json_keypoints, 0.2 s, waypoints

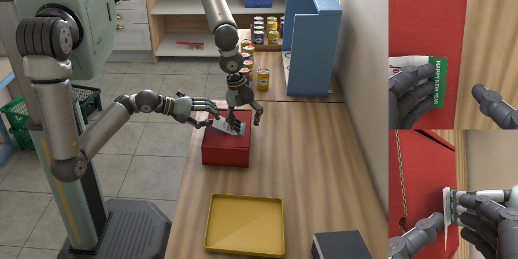R 465 -1 919, 91 19 -36, 36 2 93, 18, tips 0 -20 146, 23 16 147, 0 16 146, -23 15 147. L 579 -6 901, 23 -1 -97, 97 -3 23, 44, tips 0 32 145, 23 -30 147, 0 -30 147, -23 -31 147. Base. Camera 573 -1073 1642, -13 80 -58, 99 13 -5
{"right": {"points": [355.5, -24.1, 962.5, 458.1, -1.4, 901.6, 471.9, -0.8, 936.9], "thumb": [0.0, -19.8, 145.7], "index": [23.0, 15.7, 146.7], "middle": [0.0, 15.7, 146.3], "ring": [-23.0, 15.3, 146.5]}, "left": {"points": [551.8, -4.6, 1018.3, 610.7, -7.2, 908.9, 548.0, -5.2, 894.1], "thumb": [0.0, 31.9, 144.9], "index": [23.0, -30.0, 146.6], "middle": [0.0, -30.3, 146.6], "ring": [-23.0, -30.7, 146.6]}, "base": [0.0, 0.0, 0.000]}

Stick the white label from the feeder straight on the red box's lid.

{"right": {"points": [352.5, -24.2, 963.3, 455.7, -1.3, 903.9, 468.3, -0.8, 936.2], "thumb": [0.0, -16.3, 144.5], "index": [23.0, 16.3, 146.5], "middle": [0.0, 16.1, 146.1], "ring": [-23.0, 15.2, 146.5]}, "left": {"points": [550.7, -4.2, 1013.0, 610.9, -7.3, 904.3, 547.4, -5.3, 888.7], "thumb": [0.0, 31.3, 144.8], "index": [23.0, -33.5, 147.9], "middle": [0.0, -31.9, 147.0], "ring": [-23.0, -31.8, 147.0]}, "base": [0.1, 0.1, 0.000]}
